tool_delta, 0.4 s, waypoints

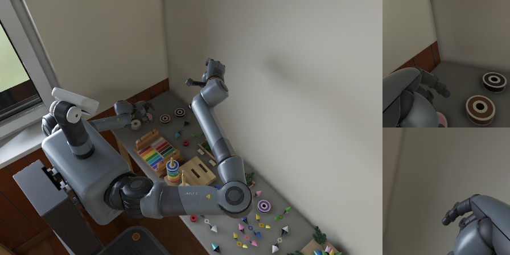R 51 865 950, -25 79 56, 38 -45 81, 48, tips 17 2 124, 27 90 125, 6 44 75, -13 41 66. L -242 1403 1208, 48 88 -4, -11 1 -99, 48, tips 17 -3 124, 27 -90 125, 6 -44 74, -13 -40 67. Camera 1479, 0 78 62, 100 1 0

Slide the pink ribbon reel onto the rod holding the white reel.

R500500500500500500501t500500500i500500500m500501499r500500500 L453476514514501473501t500500500i500500500m500500500r500500499
